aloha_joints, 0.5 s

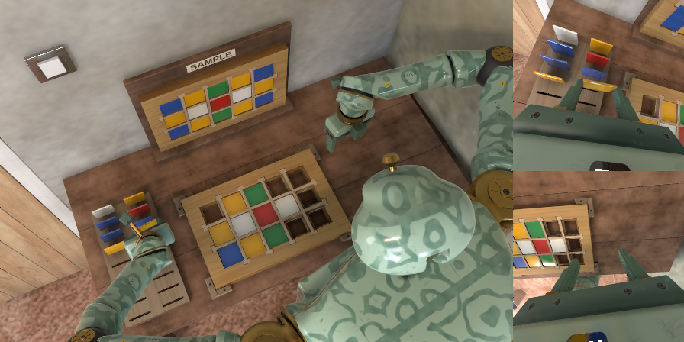R joints 91 51 -100 118 -126 96 38, 395 -216 225, 0 1 -100, 0 -100 -1, 72. L joints 81 58 -119 104 33 -40 94, 505 309 108, 61 -10 -78, -11 -99 4, 55. Torso joints 439. Base. Camera -21 288 1384, 36 -21 -91, -55 -84 -2
[1.422, 1.020, -2.082, 1.809, 0.579, -0.695, 1.640, 0.50, 1.582, 0.895, -1.741, 2.053, -2.197, 1.674, 0.666, 0.65, 0.439, 0.000, 0.000, 0.000]

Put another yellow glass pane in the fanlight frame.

[1.617, 0.749, -2.048, 1.829, 1.429, -0.988, 1.972, 0.41, 1.583, 0.895, -1.740, 2.054, -2.197, 1.675, 0.666, 0.65, 0.438, 0.000, 0.000, 0.000]
